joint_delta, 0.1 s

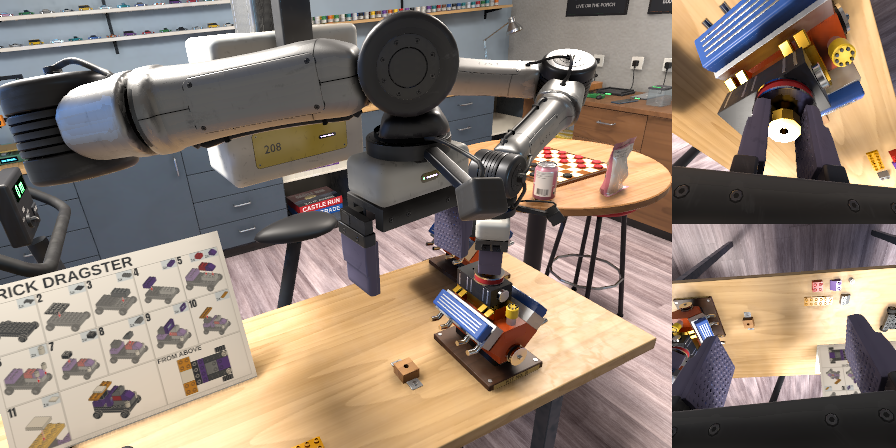R joints 100 28 -89 80 -83 97 -128, 603 -148 432, 0 0 -100, 0 -100 0, 94. L joints 87 47 -108 122 77 -74 117, 411 195 207, 0 1 -100, 64 -77 -1, 24. Torso joints 576. Base. Camera 889 -380 645, -79 43 -43, 51 85 -8

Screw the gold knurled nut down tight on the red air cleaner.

R497501499502498496501500 L503497489498496509315476 T504
